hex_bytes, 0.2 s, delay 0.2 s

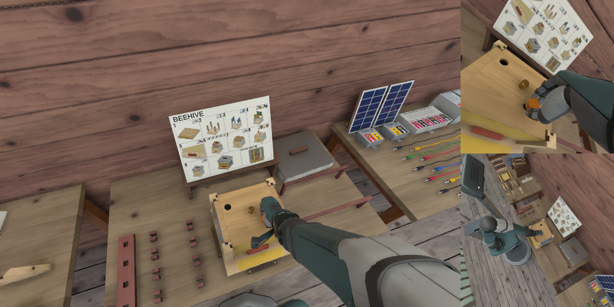R 117 660 234, 0 100 0, -10 0 100, 20, tips 15 29 124, 21 64 126, 4 63 125. Base. Head 70 53. Camera 873, 0 79 61, 100 0 0

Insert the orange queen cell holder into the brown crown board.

80E81A80E81A81C81FF22800800800800800800800800800800800800800800
